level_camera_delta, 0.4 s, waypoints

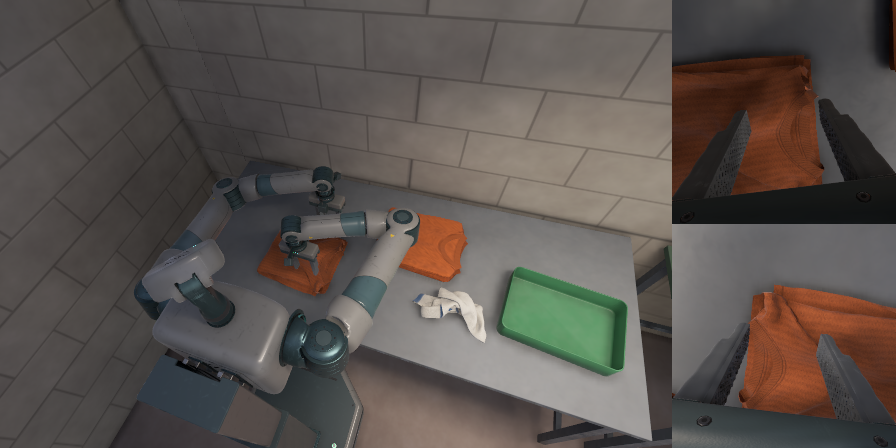R -227 1160 629, 0 100 0, -93 0 38, 67. L -136 1159 830, 0 100 0, 93 0 -38, 68. Base. Camera 1342, -8 81 58, 100 10 0

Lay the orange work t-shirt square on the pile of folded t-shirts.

R528560497503503507503 L529562500503503506504 B500500500
